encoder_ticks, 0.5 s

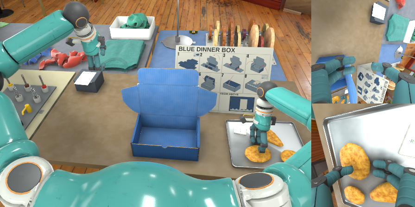R joints 73 72 -64 81 96 -95 26, 461 -385 17, -31 1 -95, 95 -1 -31, 40, tips 0 -29 130, 12 28 131, -12 28 131. L joints 114 70 -65 96 89 -90 -130, 574 210 340, 45 -3 -89, 89 -3 45, 32, tips 0 25 129, 12 -24 131, -12 -24 130. Torso joints 449. Base. Camera -196 -77 805, 75 10 -65, 9 -99 -5
2884,2862,1319,2970,3135,970,2344,40,0,-29,130,12,28,131,-12,28,131,3346,2844,1310,3139,3065,1022,574,32,0,25,129,12,-24,131,-12,-24,130,449,0,0,2048

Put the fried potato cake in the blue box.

2843,2913,1329,3068,3142,999,2385,40,0,-30,130,12,28,131,-12,28,131,3345,2844,1310,3139,3065,1023,574,32,0,26,130,12,-24,131,-12,-23,130,449,0,0,2048
